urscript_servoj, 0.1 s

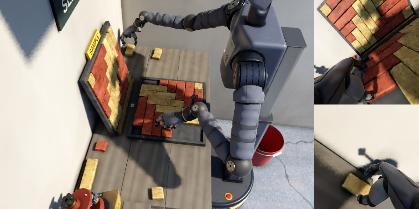R joints 44 33 -12 37 47 -50 -26, 661 -499 55, -2 0 -100, 100 0 -2, 57, tips 15 11 125, 24 83 126, 6 83 126, -10 40 66, -21 39 59. L joints -4 42 -53 128 -28 -69 71, 361 149 53, 24 0 -97, -97 0 -24, 56, tips 15 -10 125, 24 -82 125, 6 -81 126, -10 -42 58, -22 -41 53. Torso joints 823. Base. Camera 327 996 1176, 6 -66 -75, -99 -12 2
servoj([0.7674, 0.5752, -0.2054, 0.6436, 0.8137, -0.8695, -0.4488]) # right
rq_move(104) # right
set_thumb([0.015, 0.011, 0.125]) # right
set_index([0.024, 0.083, 0.126]) # right
set_middle([0.006, 0.083, 0.126]) # right
set_ring([-0.010, 0.040, 0.066]) # right
set_little([-0.021, 0.039, 0.059]) # right
servoj([-0.0774, 0.7296, -0.9302, 2.2306, -0.4800, -1.2003, 1.2448]) # left
rq_move(106) # left
set_thumb([0.015, -0.010, 0.125]) # left
set_index([0.024, -0.082, 0.125]) # left
set_middle([0.006, -0.081, 0.126]) # left
set_ring([-0.010, -0.042, 0.058]) # left
set_little([-0.022, -0.041, 0.053]) # left
set_torso([0.823])
set_base([0.000, 0.000, 0.0000])

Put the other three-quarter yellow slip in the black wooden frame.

servoj([0.7667, 0.5760, -0.2055, 0.6467, 0.8130, -0.8713, -0.4466]) # right
servoj([0.0074, 0.8136, -0.8698, 2.1783, -0.3185, -1.1143, 1.2388]) # left
rq_move(103) # left
set_middle([0.006, -0.082, 0.126]) # left
set_ring([-0.010, -0.041, 0.063]) # left
set_little([-0.021, -0.039, 0.058]) # left
set_base([0.000, 0.000, 0.0002])
